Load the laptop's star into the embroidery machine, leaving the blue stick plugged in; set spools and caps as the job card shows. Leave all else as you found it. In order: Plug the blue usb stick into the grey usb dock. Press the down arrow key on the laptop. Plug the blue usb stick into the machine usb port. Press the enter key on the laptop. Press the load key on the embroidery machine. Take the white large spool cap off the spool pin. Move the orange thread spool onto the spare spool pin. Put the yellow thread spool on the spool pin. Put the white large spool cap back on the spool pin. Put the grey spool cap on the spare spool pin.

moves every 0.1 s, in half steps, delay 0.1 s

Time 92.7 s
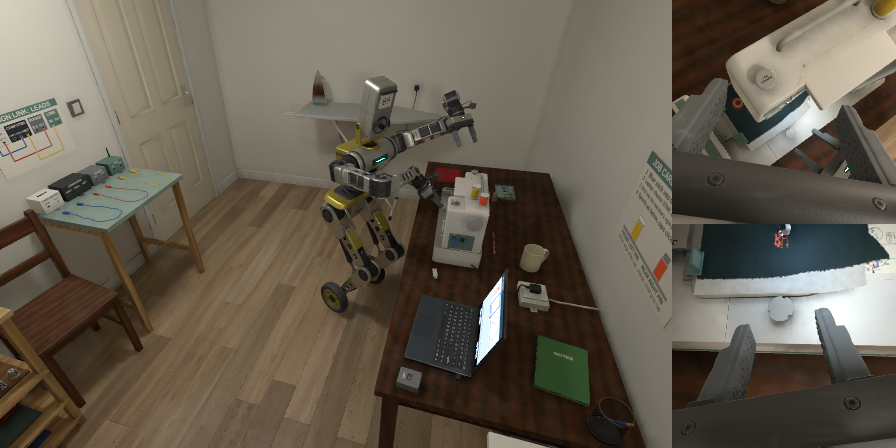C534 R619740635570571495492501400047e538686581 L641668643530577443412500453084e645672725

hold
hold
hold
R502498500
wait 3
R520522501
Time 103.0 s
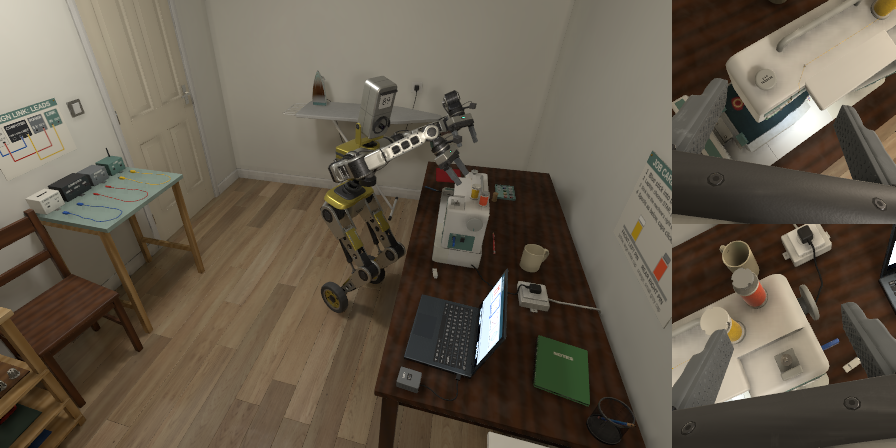C534 R613671567559572464448500415085e515662579 L641668643530577443412500453084e645672725

R438496492
R466500496
hold
hold
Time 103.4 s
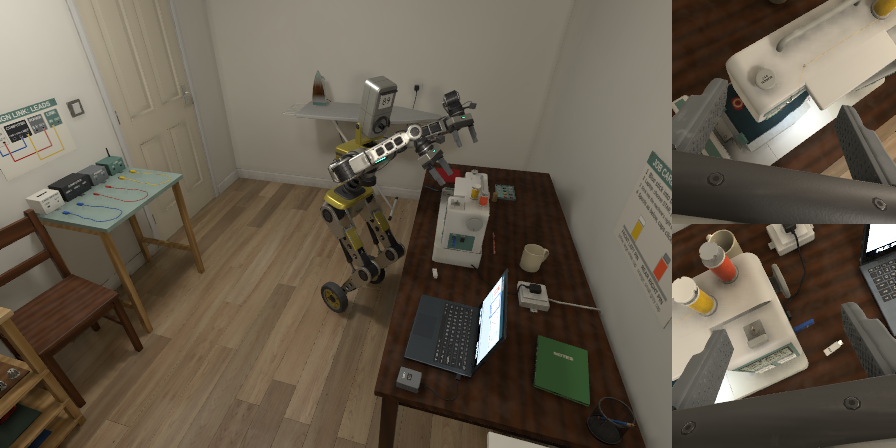C534 R599670565559572464448500415085e503663576 L641668643530577443412500453084e645672725

hold
hold
hold
hold
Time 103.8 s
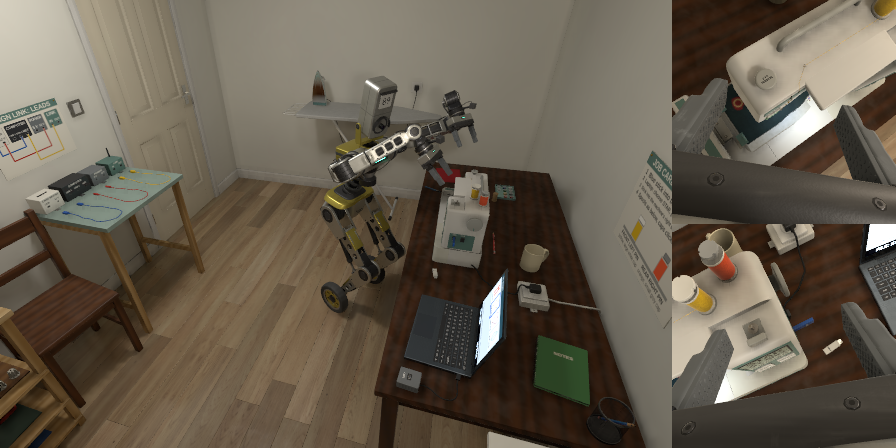C534 R599670565559572464448500415085e503663576 L641668643530577443412500453084e645672725

hold
hold
hold
hold
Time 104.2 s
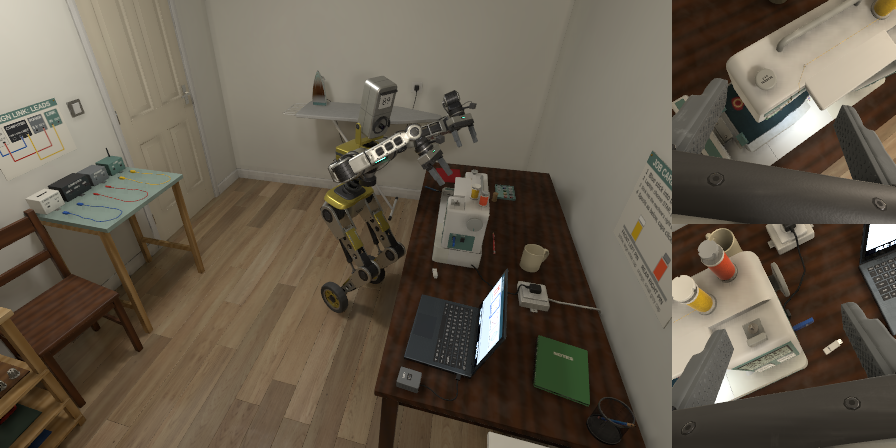C534 R599670565559572464448500415085e503663576 L641668643530577443412500453084e645672725

hold
hold
hold
hold
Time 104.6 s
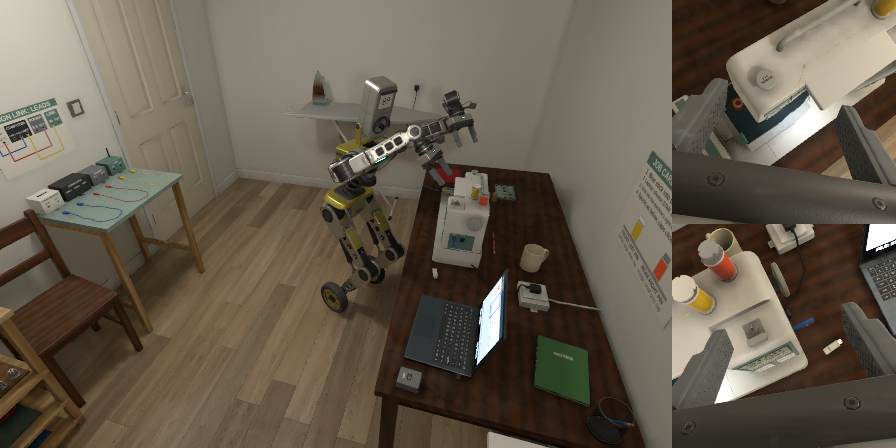C534 R599670565559572464448500415085e503663576 L641668643530577443412500453084e645672725

done
